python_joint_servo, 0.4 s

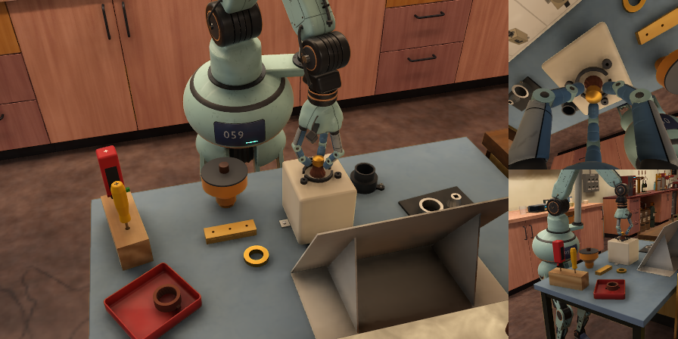R joints -24 17 114 -6 42 168, 382 174 183, 0 0 -100, -77 -64 0, 32, tips 0 -24 146, 22 12 147, -21 12 146. Torso joints 261. Base. Camera 1325 11 886, -79 2 -61, 4 100 -3
arm.servo_j([-0.419, 0.293, 1.990, -0.097, 0.724, 2.936])
arm.gripper.move(0.032)
arm.move_thumb(0.000, -0.024, 0.146)
arm.move_index(0.022, 0.012, 0.147)
arm.move_middle(-0.021, 0.012, 0.146)
torso.move(0.261)
base.move(0.000, 0.000, 0.000)

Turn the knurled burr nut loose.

arm.servo_j([-0.419, 0.293, 1.990, -0.097, 0.724, 2.916])
arm.gripper.move(0.019)
arm.move_thumb(0.000, -0.015, 0.146)
arm.move_index(0.016, 0.009, 0.146)
arm.move_middle(-0.015, 0.009, 0.146)
